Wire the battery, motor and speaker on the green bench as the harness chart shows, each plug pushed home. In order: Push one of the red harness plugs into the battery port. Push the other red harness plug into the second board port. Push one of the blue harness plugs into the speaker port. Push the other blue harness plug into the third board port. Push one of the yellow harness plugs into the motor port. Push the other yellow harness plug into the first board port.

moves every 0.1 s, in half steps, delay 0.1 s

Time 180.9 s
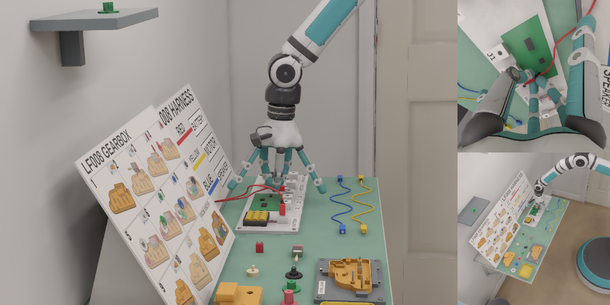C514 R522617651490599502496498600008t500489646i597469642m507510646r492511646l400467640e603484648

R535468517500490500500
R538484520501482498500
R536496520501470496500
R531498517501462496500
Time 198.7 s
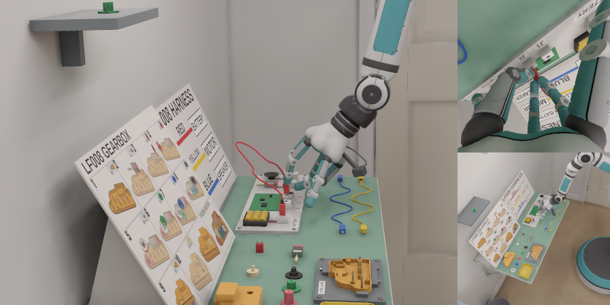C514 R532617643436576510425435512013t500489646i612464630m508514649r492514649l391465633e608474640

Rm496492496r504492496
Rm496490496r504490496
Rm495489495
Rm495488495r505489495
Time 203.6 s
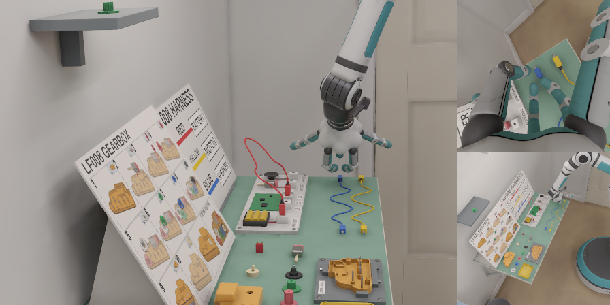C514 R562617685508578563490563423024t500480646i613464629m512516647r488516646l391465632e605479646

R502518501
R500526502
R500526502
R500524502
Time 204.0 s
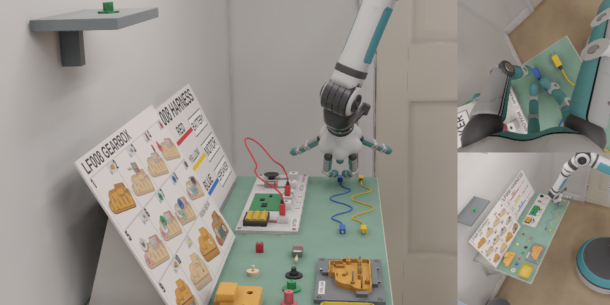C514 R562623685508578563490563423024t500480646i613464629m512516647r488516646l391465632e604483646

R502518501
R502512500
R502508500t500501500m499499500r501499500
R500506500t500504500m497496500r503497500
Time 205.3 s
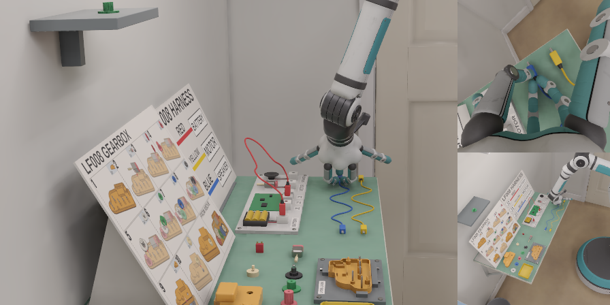C514 R562627685508578562490563423006t500490644i611464631m508507646r492508645l392465633e602487646

R502494501i494502504r503499499l503501503
R502488501i495502504l505502504
R502482501i497501502l503501502
R502478501
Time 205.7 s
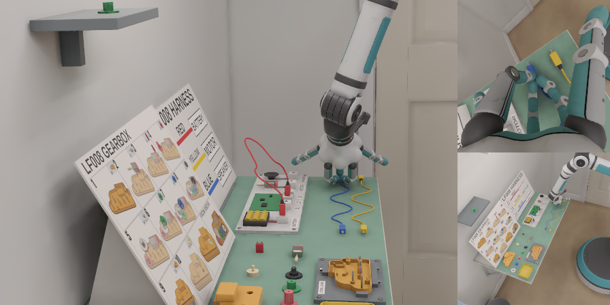C514 R562625685508578562490563423004t500492643i600468640m508507645r492507645l399467639e603485646

R500476500
R500480500
R502488501
R502494501
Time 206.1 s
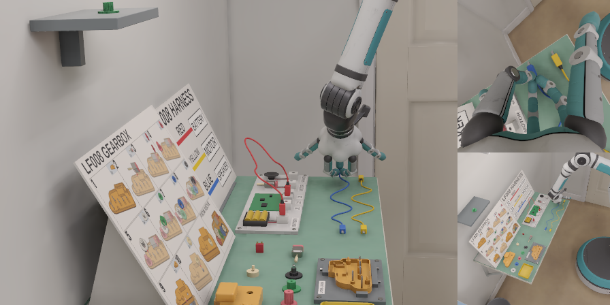C514 R562621685508578562490563423004t500492643i599468640m508507645r492507645l401468641e604482646

hold
hold
hold
R502492501498500500500
R500486502497502503500
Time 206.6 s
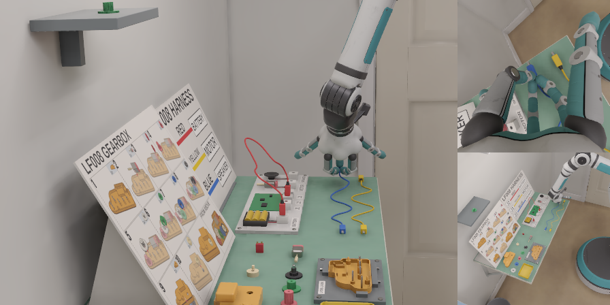C514 R562621685508578562490563423004t500492643i599468640m508507645r492507645l401468641e604481646

R495482503489510513500
R491480504480520521500
R489480507474528529500
R487482505469532534500
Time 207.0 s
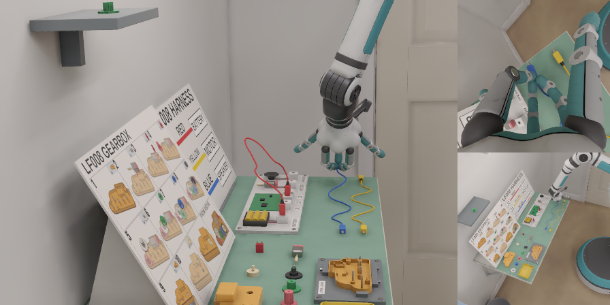C514 R560617685504586551472550418004t500492643i599468640m508507645r492507645l401468641e608475650

R485484508467536534500
R483486508467536536500
R483488508467538536500
R485488506467538536500
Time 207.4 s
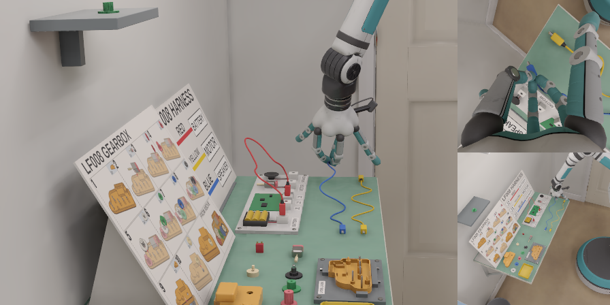C514 R556615686492594533444523420004t500492643i599468640m508507645r492507645l401468641e613467658

R485490506469538536500
R487492505469538536500
R485492506469538536500
R487492505471540535500
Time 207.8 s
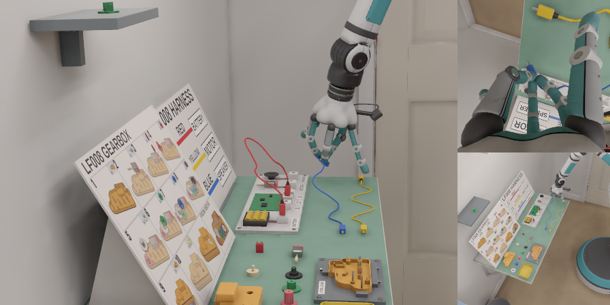C514 R552613687474595516422489439004t500492643i599468640m508507645r492507645l401468641e616464665

R484492504471540535500
R484494504472540537500
R484494504472540537500
R482494502474538537500
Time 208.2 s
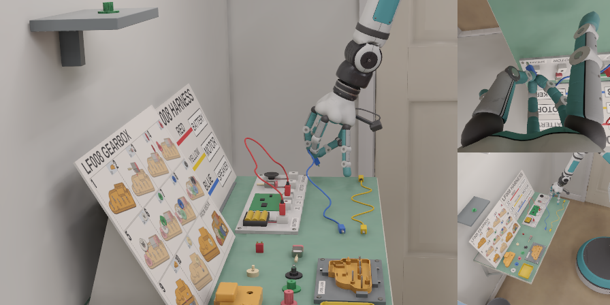C514 R547612688450586507415453474004t500492643i599468640m508507645r492507645l401468641e618464669

R480494503476538536500
R476496504478536536500
R474498504481530533500
R476502504486522526500
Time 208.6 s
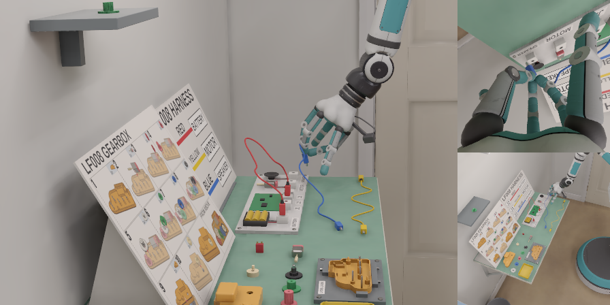C514 R542611688434574509425433501004t500492643i599468640m508507645r492507645l401468641e615469671

R478506503493512516500
R484510502497504507500
hold
R500500500
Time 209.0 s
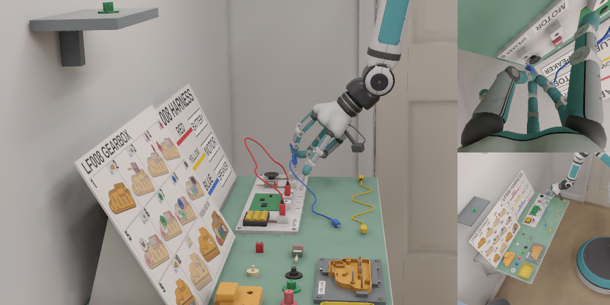C514 R537612689427568511433427511004t500492643i599468640m508507645r492507645l401468641e613473671

hold
hold
hold
R501502498501500504500
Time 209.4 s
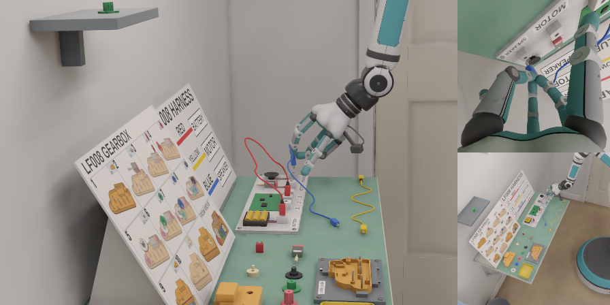C514 R537612689427568511433427511004t500492643i599468640m508507645r492507645l401468641e613473671

R501506496502500508500
R501506496
R501506498
R504506499
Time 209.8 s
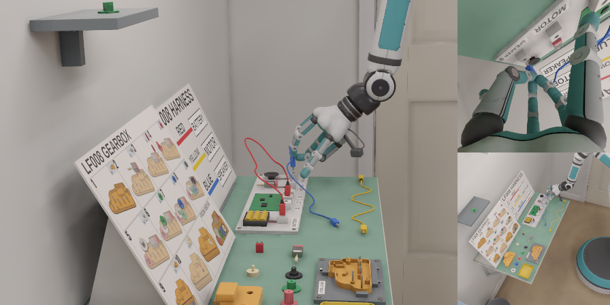C514 R537614688425565511435424510004t500492643i599468640m508507645r492507645l401468641e612475671

R504506499
R502506501
R502506501
R504506501499500496500
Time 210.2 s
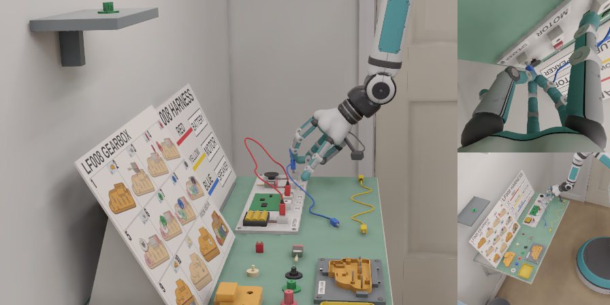C514 R537615688425565512435424510004t500492643i599468640m508507645r492508645l401468641e611476672

R506508501498500492500
R504506501498500490500
R504506501499500488500t500501500i503499498m496497498r504498498l497499497
Ri502499499l498499498
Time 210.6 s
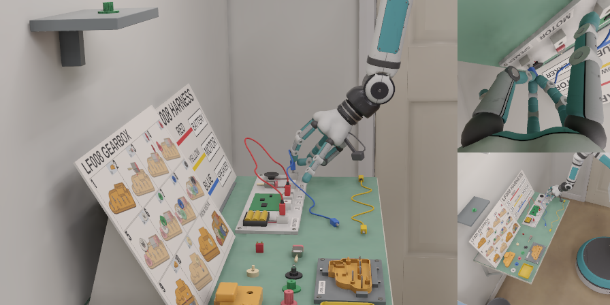C514 R538616689429570511431428511005t500492643i599468640m508508646r492509646l402468641e611476672

hold
Ri499500500l498499498
R504504501500500498500
Ri498501501
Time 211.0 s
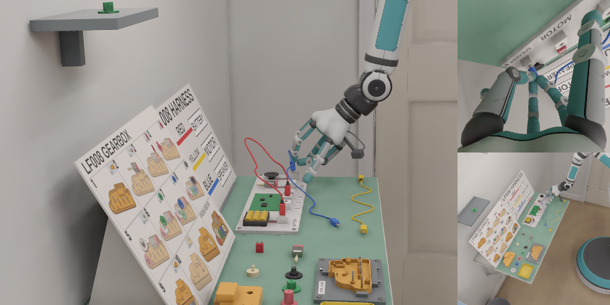C514 R538617689430571511430429511005t500493643i600468640m508508646r492509646l404469643e611475671

R506506501499500494500i495502503
R508510498497500488500i494502503
R510514498
R508518498498500492500t500499500i496501502m496496497
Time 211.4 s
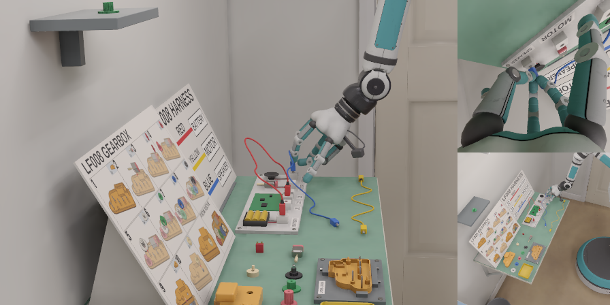C514 R538617688433573510427432511006t500493643i594470643m508510647r492510646l405469643e612475671

R508520500r503496497l494498496
R506520501i501500500r503495497l493498495
Ri502499499l493498495
Ri503499498l494498496
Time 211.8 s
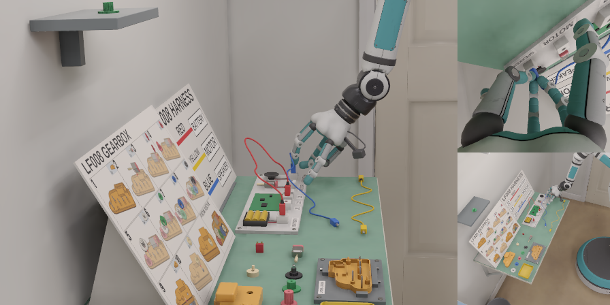C514 R539618688433574510427433512008t500492643i593470644m508511647r492511646l402468642e611476671

hold
hold
R502508501t500499501i503499498m497495498r503496498l496499497
R500502500t500494502i509497494m499499499r500500499l496499497
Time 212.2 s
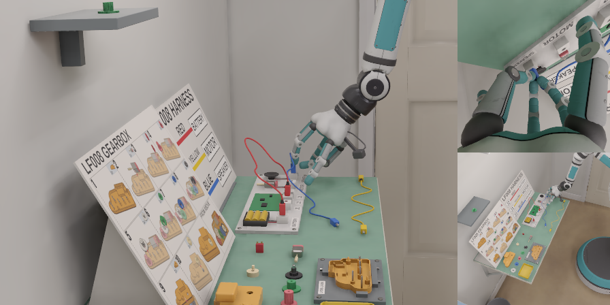C514 R539618688434574510427433512008t500492644i596469642m508511647r492511646l398467638e611476671

R500496500t500490503i515495489m502503500r497504500l496499497
R498492500t500490502i515495489m504505500r497506500l491497492
R499488502m504506500r496506501
R502484501m504506501r498503501l493498494
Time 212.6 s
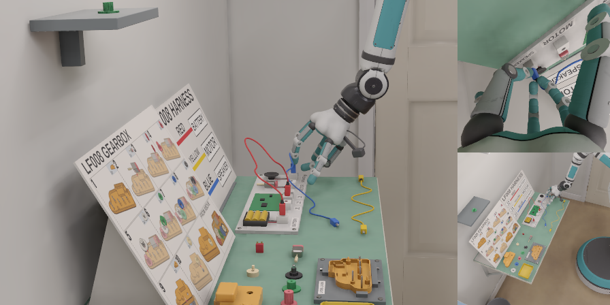C514 R538617689435575510426434512021t500481646i612464630m511514646r489515646l392465634e612474671

R514480499m501503500l494498494
R523476493500502498500m500501500l496499496
R534474478493510489500m499499500l497499497
R538474458487518480500l497499497
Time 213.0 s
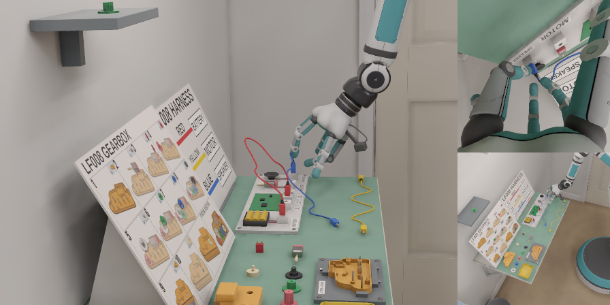C514 R543613687438577510424437515024t500480646i613463629m512517646r488516647l390464632e615468669

R526482434481524474500
R510494418478530468500
R502500413474534467500
R499500418472536468500
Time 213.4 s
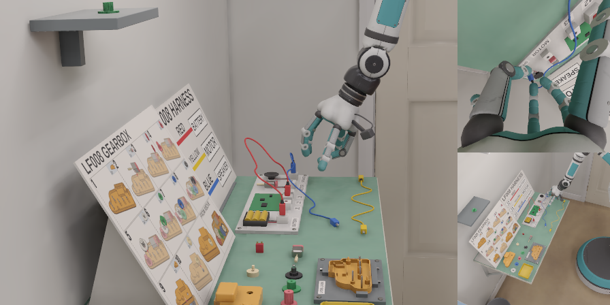C514 R546611673454589509419455536024t500480646i613463629m511516647r488516647l389464631e616463658

R501500426470538468500
R500500428468538468500
R500500428464538469500
R499500433464538467500
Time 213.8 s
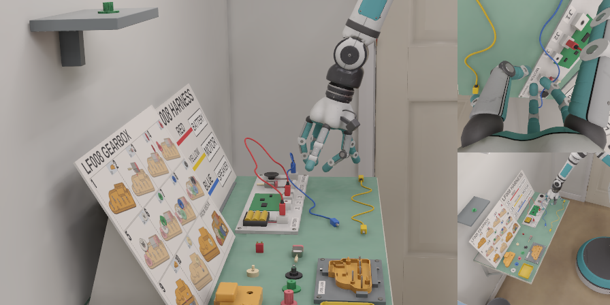C514 R547612655480598495428489569024t500480646i613463629m511516647r488516647l389464631e614464653

R499502434462538468500
R500502436462538468500
R500502436459536466500
R501504436457532467500
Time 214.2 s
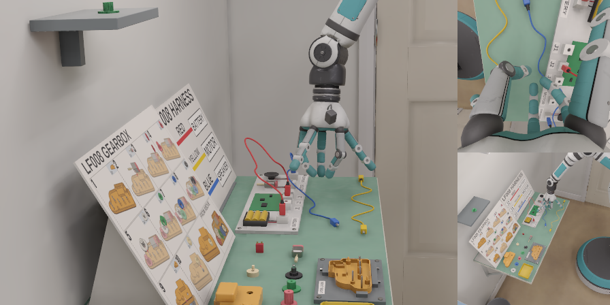C514 R547612642497597475448520583024t500480646i613463629m511516647r488516647l389464631e610471652

R503506432457530467500
R502504428460526468500
R501508426465518473500
R501514426473512480500
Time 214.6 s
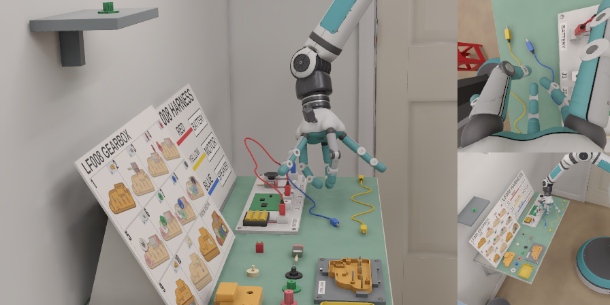C514 R547613623512583445476556579024t500480646i613463629m511516647r488516647l389464631e604482652

R503520444483506488500
R503522469493502496500
R502514489
hold
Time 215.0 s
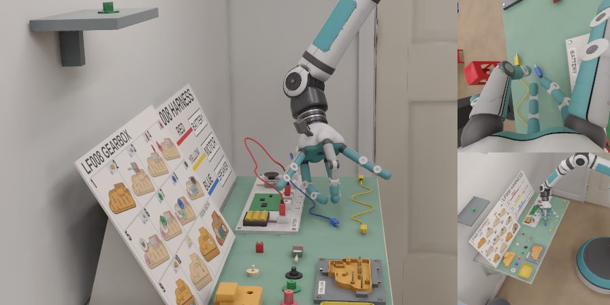C514 R548617615515578439482563575024t500480646i613463629m511516647r488516647l389464631e602489650

hold
hold
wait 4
R502510501
R502520501
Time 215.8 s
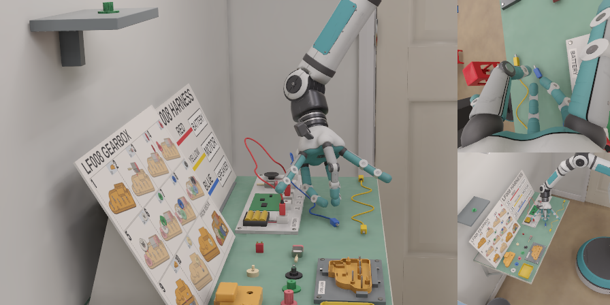C514 R548618615515578439482563575024t500480646i613463629m511516647r488516647l389464631e602489650

R502526500
R502526500
R502522500
R502518501
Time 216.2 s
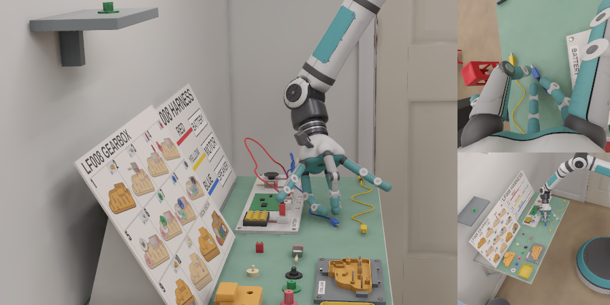C514 R548624615515577439482563575024t500480646i613463629m511516647r488516647l389464631e600494650

R502512501
R502508501t500501500m499499500r501498500l498499498
R502504501t500504500m497496500r503496500
R502504500
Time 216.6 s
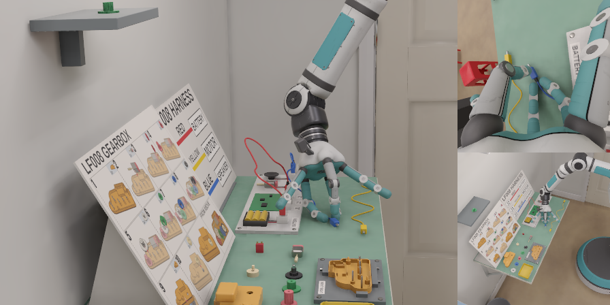C514 R548626615515578439482563575021t500481646i613463629m511515646r489514646l388464630e600496650

R502504500t500504500m497497500r504497500
Rt500504500m497497500r503497500
R502502500t500504500r500501500
R502502500t500501500m499500500r502500500
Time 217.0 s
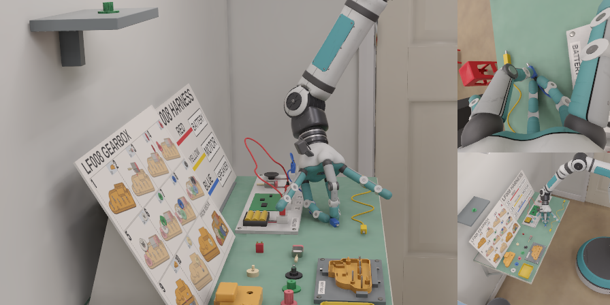C514 R548626615515578439482563575010t500487646i613463629m508509646r491509646l387463629e600496650

Rt500504498i498501502m497497498r504497498l502501501
Rt500504497i495502504m497497498r505497498l505502504
Ri494502506l506502505
Rt500502499i494502505l504501503
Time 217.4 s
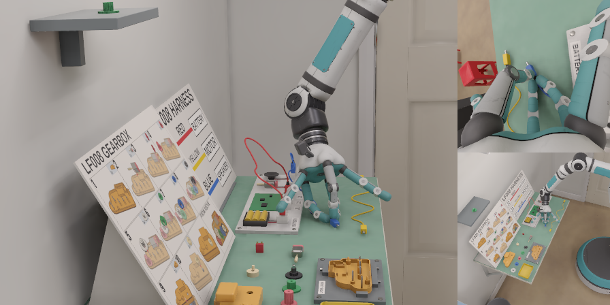C514 R548627615515578439482563575005t500490644i609465632m508507646r492507646l393465634e600497650

R502494501i494502505l501500501
R502488501i494502505
R500480502
R502476501i498501501l499500499
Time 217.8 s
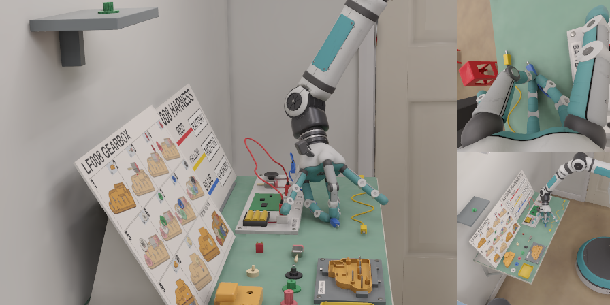C514 R548625615515578439482563575004t500491644i603467638m508507645r492507645l397466638e600495650

R502476501i501500499m496499499
R500480500
R500488500l502501501
Rr504498499l503501502
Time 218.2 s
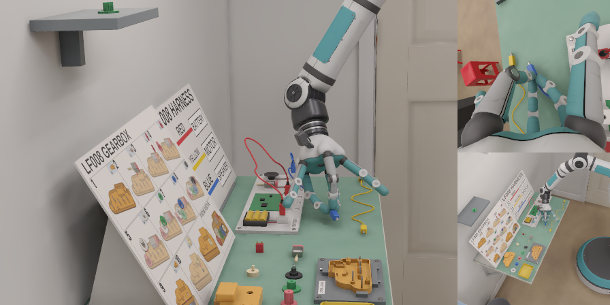C514 R548621615515578439482563576003t500491644i600468640m508507646r492507645l397467637e601492650

Rl504501503
R502498501m496499498l504501503
Rt500501500l503501502
Rl501500500
